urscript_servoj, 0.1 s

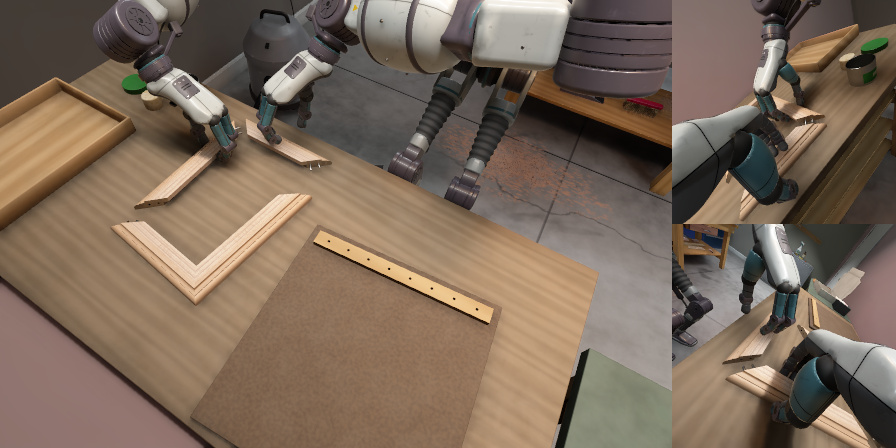R joints 132 69 -98 94 128 -73 -71, 696 -372 22, 0 3 -100, 1 100 3, 41, tips 21 25 153, 30 86 155, 6 87 155. L joints 145 4 -104 115 61 -72 99, 578 -264 39, 5 -2 -100, -93 36 -5, 52, tips 21 -22 153, 30 -94 154, 6 -94 154. Torso joints 292. Base. Camera 1097 162 640, -49 -28 -83, -53 85 3
servoj([2.2958, 1.2037, -1.7047, 1.6349, 2.2390, -1.2719, -1.2388]) # right
rq_move(167) # right
set_thumb([0.021, 0.025, 0.153]) # right
set_index([0.030, 0.086, 0.155]) # right
set_middle([0.006, 0.087, 0.155]) # right
servoj([2.5334, 0.0779, -1.8179, 2.0118, 1.0642, -1.2621, 1.7282]) # left
rq_move(143) # left
set_thumb([0.021, -0.022, 0.153]) # left
set_index([0.030, -0.094, 0.154]) # left
set_middle([0.006, -0.094, 0.154]) # left
set_torso([0.292])
set_base([0.000, 0.000, 0.0000])

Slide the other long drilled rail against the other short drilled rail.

servoj([2.2932, 1.2128, -1.7035, 1.6537, 2.2349, -1.2631, -1.2222]) # right
rq_move(198) # right
set_thumb([0.022, 0.039, 0.150]) # right
set_index([0.030, 0.080, 0.153]) # right
set_middle([0.006, 0.082, 0.153]) # right
servoj([2.5273, 0.0727, -1.8225, 2.0003, 1.0800, -1.2591, 1.7139]) # left
rq_move(141) # left
set_thumb([0.021, -0.022, 0.154]) # left
set_index([0.030, -0.097, 0.155]) # left
set_middle([0.006, -0.095, 0.154]) # left
set_base([0.000, 0.000, 0.0004])
